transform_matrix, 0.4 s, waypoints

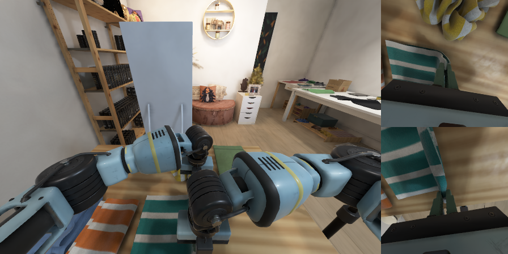R 357 -24 385, 0 4 -100, 0 -100 -4, 9. L 545 -18 384, 1 4 -100, -1 -100 -4, 5. Base. Head 0 29. Camera 213 -1 815, 88 0 -48, 0 -100 0
right matrix: 1.000 0.004 -0.001 0.357 0.004 -0.999 0.036 -0.024 0.000 -0.036 -0.999 0.385; gripper: 0.009
left matrix: 1.000 -0.011 0.011 0.545 -0.012 -0.999 0.037 -0.018 0.011 -0.037 -0.999 0.384; gripper: 0.005
base: 0.000 0.000 0.000
head: -0.001 0.499

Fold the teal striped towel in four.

right matrix: 1.000 0.004 -0.002 0.358 0.004 -0.998 -0.065 0.025 -0.002 0.065 -0.998 0.404; gripper: 0.005
left matrix: 1.000 -0.011 0.005 0.545 -0.011 -0.998 -0.059 0.032 0.006 0.059 -0.998 0.403; gripper: 0.000
